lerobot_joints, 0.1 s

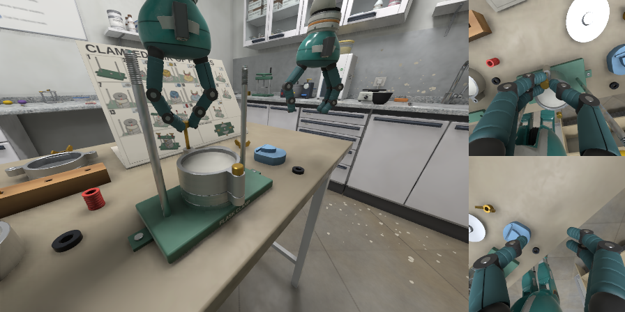R joints 92 99 -74 106 -77 84 -31, 435 -419 127, 1 0 -100, -51 -86 0, 62, tips 0 -40 145, 12 39 146, -12 40 147. L joints 118 19 -80 76 -79 87 -14, 444 -116 124, 1 2 -100, -10 -99 -2, 4, tips 0 11 145, 12 -9 147, -12 -11 146. Torso joints 448. Base. Head -32 24. Camera 184 -48 174, 78 -48 -41, -52 -85 0
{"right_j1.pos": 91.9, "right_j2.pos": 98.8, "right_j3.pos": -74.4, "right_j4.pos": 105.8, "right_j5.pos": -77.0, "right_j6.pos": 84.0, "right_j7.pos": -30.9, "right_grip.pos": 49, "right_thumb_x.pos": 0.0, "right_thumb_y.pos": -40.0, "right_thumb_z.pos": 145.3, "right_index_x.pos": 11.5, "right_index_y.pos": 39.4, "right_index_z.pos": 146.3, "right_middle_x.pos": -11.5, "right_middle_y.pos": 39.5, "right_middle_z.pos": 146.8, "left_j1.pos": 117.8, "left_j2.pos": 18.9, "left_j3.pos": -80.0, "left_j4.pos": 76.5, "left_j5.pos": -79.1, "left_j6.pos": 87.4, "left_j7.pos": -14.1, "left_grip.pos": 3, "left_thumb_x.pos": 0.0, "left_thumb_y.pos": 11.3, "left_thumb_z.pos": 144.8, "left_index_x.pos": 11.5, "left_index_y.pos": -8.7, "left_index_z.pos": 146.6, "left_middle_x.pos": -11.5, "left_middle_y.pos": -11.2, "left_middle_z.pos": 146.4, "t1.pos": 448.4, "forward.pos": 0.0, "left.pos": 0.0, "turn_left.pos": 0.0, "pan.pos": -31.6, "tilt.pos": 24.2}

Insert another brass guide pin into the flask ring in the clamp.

{"right_j1.pos": 91.9, "right_j2.pos": 98.8, "right_j3.pos": -74.4, "right_j4.pos": 105.8, "right_j5.pos": -77.0, "right_j6.pos": 84.0, "right_j7.pos": -30.8, "right_grip.pos": 50, "right_thumb_x.pos": 0.0, "right_thumb_y.pos": -40.3, "right_thumb_z.pos": 145.3, "right_index_x.pos": 11.5, "right_index_y.pos": 39.7, "right_index_z.pos": 146.3, "right_middle_x.pos": -11.5, "right_middle_y.pos": 39.9, "right_middle_z.pos": 146.9, "left_j1.pos": 116.3, "left_j2.pos": 18.5, "left_j3.pos": -81.0, "left_j4.pos": 76.9, "left_j5.pos": -80.4, "left_j6.pos": 85.9, "left_j7.pos": -13.8, "left_grip.pos": 0, "left_thumb_x.pos": 0.0, "left_thumb_y.pos": 5.9, "left_thumb_z.pos": 142.5, "left_index_x.pos": 11.5, "left_index_y.pos": -3.9, "left_index_z.pos": 144.7, "left_middle_x.pos": -11.5, "left_middle_y.pos": -5.7, "left_middle_z.pos": 144.1, "t1.pos": 448.4, "forward.pos": 0.0, "left.pos": -0.1, "turn_left.pos": 0.0, "pan.pos": -31.6, "tilt.pos": 24.2}
